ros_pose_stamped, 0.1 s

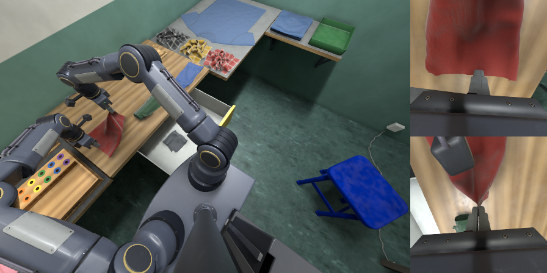R 635 -111 937, 0 0 -100, 100 -2 0, 2. L 610 65 853, 0 0 -100, -100 -10 0, 0. Base. Head -55 66. Camera 9 -49 1533, 23 -33 -91, -82 -57 0
right_pose: {position: {x: 0.6348, y: -0.1111, z: 0.9366}, orientation: {x: 0.715, y: 0.699, z: 0.002, w: 0.001}}
right_gripper: {position: 0.0023}
left_pose: {position: {x: 0.6100, y: 0.0648, z: 0.8532}, orientation: {x: -0.740, y: 0.672, z: 0.000, w: 0.000}}
left_gripper: {position: 0.0000}
base: {forward: 0.0000, left: 0.0000, turn_left: 0.000}
head: {pan: -0.959, tilt: 1.151}

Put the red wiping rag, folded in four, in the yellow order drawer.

right_pose: {position: {x: 0.6346, y: -0.1110, z: 0.9364}, orientation: {x: 0.715, y: 0.700, z: 0.002, w: 0.001}}
right_gripper: {position: 0.0000}
left_pose: {position: {x: 0.6105, y: 0.0655, z: 0.8534}, orientation: {x: -0.740, y: 0.672, z: 0.000, w: 0.001}}
left_gripper: {position: 0.0400}
head: {pan: -0.957, tilt: 1.152}
